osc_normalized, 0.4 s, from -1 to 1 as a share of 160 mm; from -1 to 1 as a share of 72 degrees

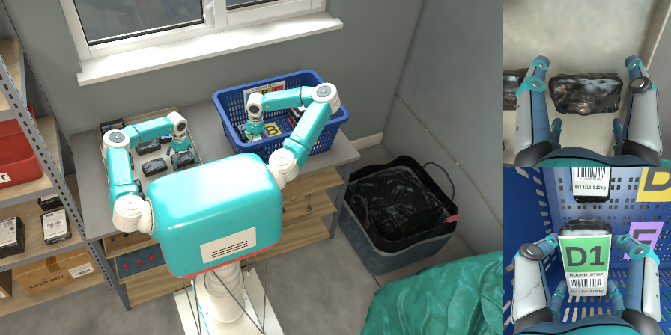R 401 -308 110, 2 -1 -100, -72 -69 -1, 95, tips 0 -56 124, 52 0 123, 0 52 123, -55 0 123. L 494 8 36, 1 0 -100, 73 -68 0, 126, tips 0 73 123, 73 0 123, 0 -73 123, -73 0 123. Base. Camera -848 212 1447, 62 -25 -75, -37 -93 0

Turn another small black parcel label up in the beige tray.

[0.000, -0.002, 0.002, 0.000, 0.000, 0.000, -0.29, 0.006, -0.061, -0.002, 0.102, 0.016, 0.007, 0.028, 0.120, 0.013, -0.140, 0.016, 0.013, 0.000, 0.002, -0.007, 0.000, 0.000, 0.000, -0.71, 0.000, -0.079, 0.000, -0.080, 0.000, -0.002, 0.000, 0.078, -0.001, 0.085, 0.000, 0.000, 0.000, 0.000, 0.000]
